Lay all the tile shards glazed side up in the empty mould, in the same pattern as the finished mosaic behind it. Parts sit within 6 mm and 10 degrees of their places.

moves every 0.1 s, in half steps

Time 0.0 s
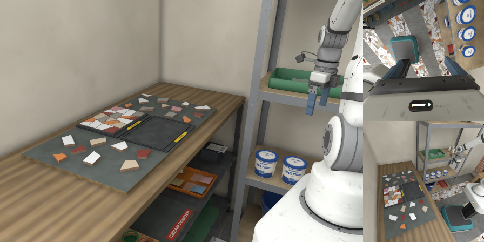C524 R615586481500600500567500574110e598469410

hold
R496498494
R489496485
R471494458
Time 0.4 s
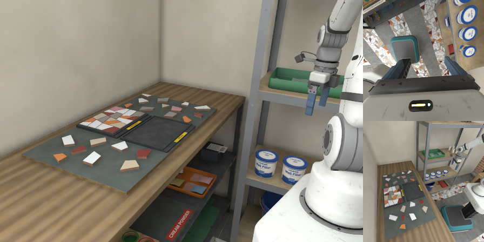C524 R613586479500600499567500574110e598469408

R451490429
R433490404
R420492393
R414496392
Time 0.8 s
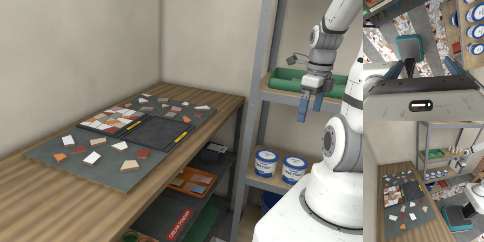C524 R601584461500600500567500574110e593466390

R413498394
R423496413
R455498452
hold
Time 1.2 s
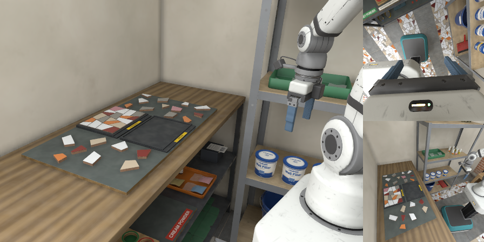C524 R586583444501600500567500574110e594467372

R499500502
hold
hold
R497500501
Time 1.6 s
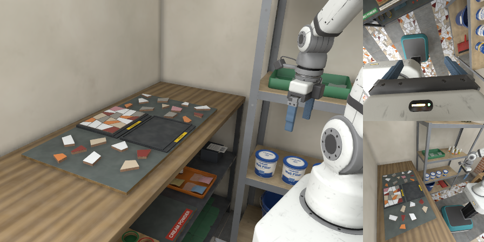C524 R586583444500600500567500574110e594467372

R491500501
R479500498
R455498495
R428500493
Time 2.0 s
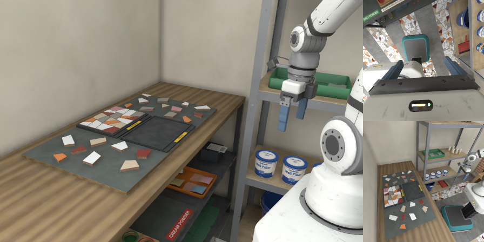C524 R579583443500600500567500574110e595467372

R408500487
R400500481
R398500476499500502500
R397500472
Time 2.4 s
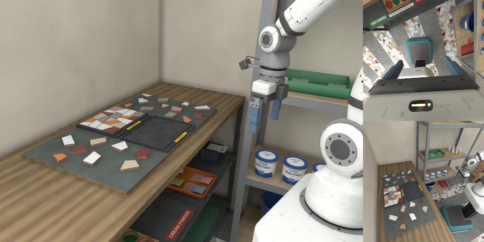C524 R561583440501600500567500574110e597466377

R397500467
R396500463
R398500459
R399500455
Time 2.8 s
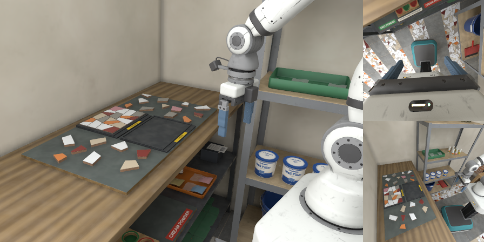C524 R537583431501600500567499574110e593466384

R400500449
R401500445
R401500441
R402500439
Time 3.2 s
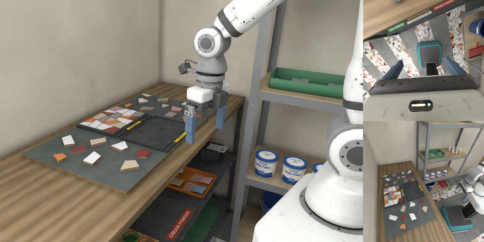C524 R517583420501600500567499574110e584466389

R401500435
R403498429
R405498425
R410500423
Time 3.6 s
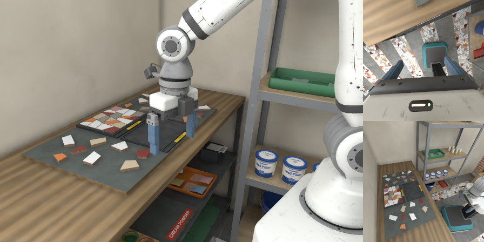C524 R499583407501600500567499574110e571468389

R422500432
R437500442
R461500463
R480500481
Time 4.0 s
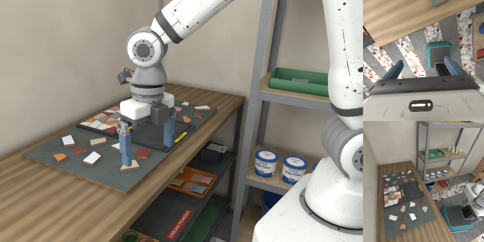C524 R486583395501600500567499574110e562471387

R491500494
R498500499499500502500
R500500500
hold
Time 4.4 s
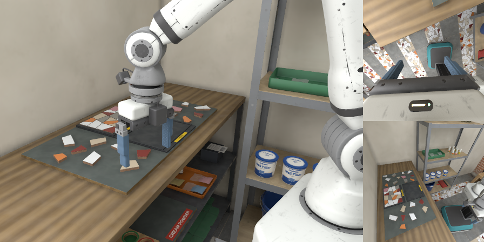C524 R485583394500600500567500574110e561471387

hold
B500500498
B500500492
B500500481
B500500468
R499500502 B500500455
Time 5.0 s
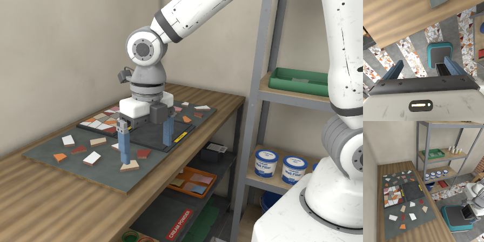C524 R485583396500600500568500573110e561471388

R501500503 B499500443
B499499431
B499499420
R499500502 B499498410
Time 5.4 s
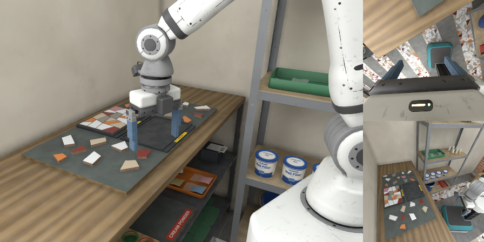C524 R489583412500600500578500563110e563471393

B499498401
B499498393
R502500500500502500500 B500497387
B500496381
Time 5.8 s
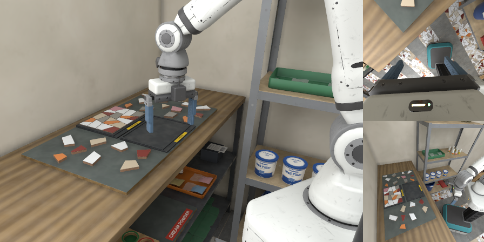C524 R499583434500600500589500546110e568471401

B500496379
B499496377
B500493379
R503500504 B499493380
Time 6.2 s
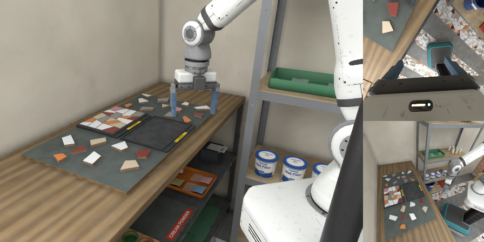C524 R515583458500600500597500523110e574471409

B497494382
B498490388
B499487402
B496490411
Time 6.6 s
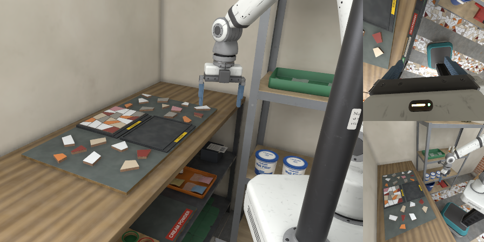C524 R537583478499600500600501499110e582471416

R492498493 B495489417
B497484432
B497485443
B495486452
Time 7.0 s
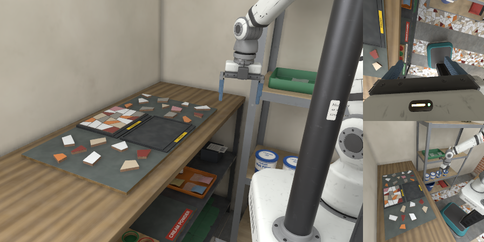C524 R553583487499600500599501483110e588471418

R491500494 B496484465
R500500500500498500500
hold
hold
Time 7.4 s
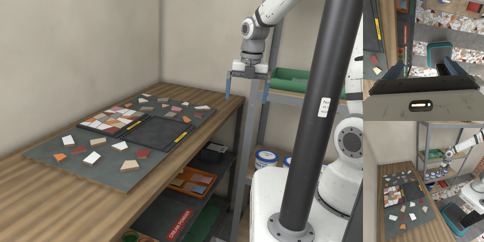C524 R557583489499600500598501479110e589471419

hold
R502500499
hold
hold
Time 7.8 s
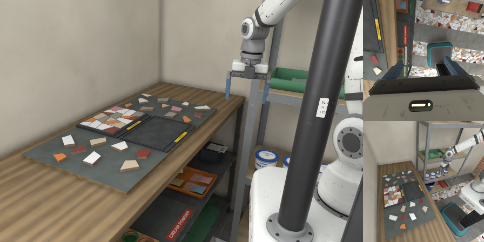C524 R557583489500600500598500479110e589471419

hold
hold
hold
hold
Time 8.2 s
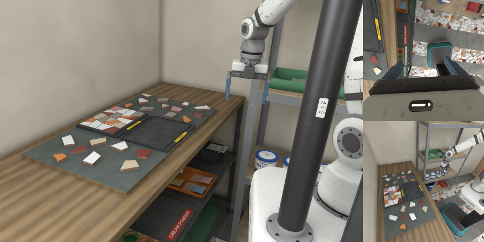C524 R557583489500600500598500479110e589471419

B501500500
B506500501
B513500504
B520500505
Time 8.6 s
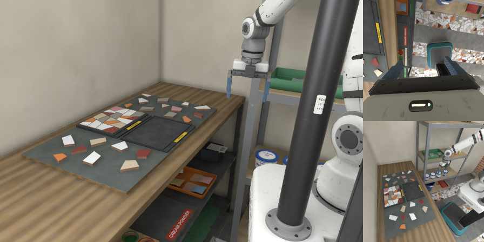C524 R559583494500600500598500478110e591471423

B528501511
B536501514
B542502517
B546502520
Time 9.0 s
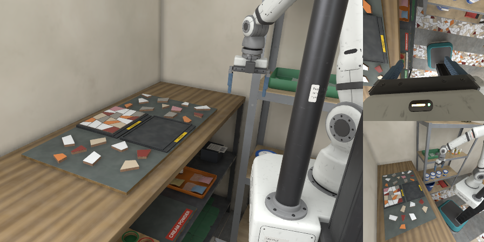C524 R562583507500600500598500479110e594471437

B549503521
B550503521
B548504520
B545504517
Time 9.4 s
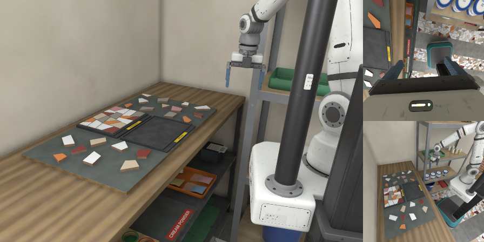C524 R562583527500600500598500482110e597471457

B539504513
B533505509
B525505504
B516505498
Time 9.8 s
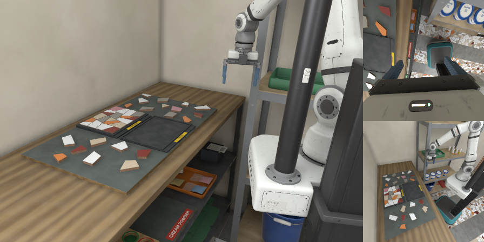C524 R561583538500600500599500486110e598471470

hold
B502506498
B503506506
B506506517
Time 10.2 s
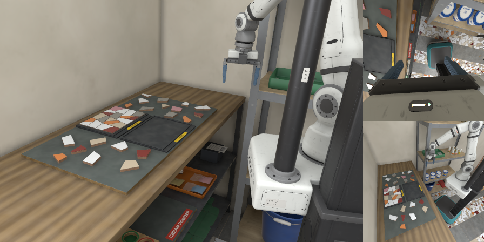C524 R561583539500600500599500486110e598471473

B509506531
R497500499 B512506543
B516507551
B518507557
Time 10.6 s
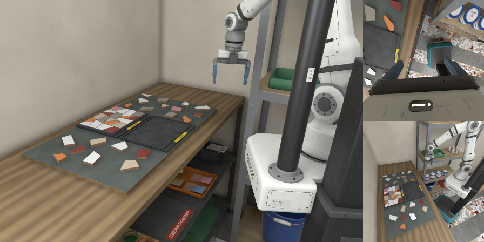C524 R551583538500600500600500495110e594471475

B522507563
R500500500 B524507569
R499500498 B526508574
B527508578
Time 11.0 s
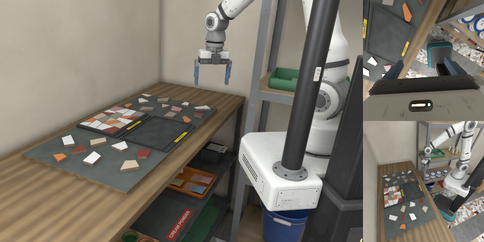C524 R530583533500600500599500516110e587471480

B527508583
B529510586
B531512590
B531512595
